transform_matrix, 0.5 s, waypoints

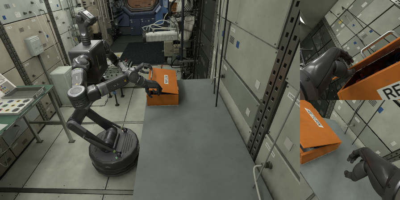R 493 -289 194, 16 8 -98, 89 42 18, 34, tips 15 23 124, 24 71 125, 6 71 125, -10 40 66, -22 39 59. L 430 181 155, 91 0 -42, -42 0 -91, 19, tips 15 -30 124, 24 -64 126, 6 -64 125, -10 -40 66, -22 -39 60. Base. Camera 578 -1266 797, -10 83 -55, 99 7 -7
right matrix: -0.423 0.892 0.159 0.493 0.906 0.416 0.079 -0.289 0.004 0.177 -0.984 0.194; gripper: 0.034; thumb: 0.015 0.023 0.124; index: 0.024 0.071 0.125; middle: 0.006 0.071 0.125; ring: -0.010 0.040 0.066; little: -0.022 0.039 0.059
left matrix: 0.000 -0.416 0.910 0.430 -1.000 0.002 0.001 0.181 -0.002 -0.910 -0.416 0.155; gripper: 0.019; thumb: 0.015 -0.030 0.124; index: 0.024 -0.064 0.126; middle: 0.006 -0.064 0.125; ring: -0.010 -0.040 0.066; little: -0.022 -0.039 0.060
base: 0.000 0.000 0.000

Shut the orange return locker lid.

right matrix: -0.424 0.892 0.159 0.493 0.906 0.417 0.080 -0.289 0.005 0.178 -0.984 0.194; ring: -0.010 0.041 0.066; little: -0.021 0.039 0.059
left matrix: 0.001 -0.415 0.910 0.428 -1.000 0.002 0.002 0.180 -0.002 -0.910 -0.415 0.151; gripper: 0.017; thumb: 0.015 -0.032 0.124; middle: 0.007 -0.064 0.125
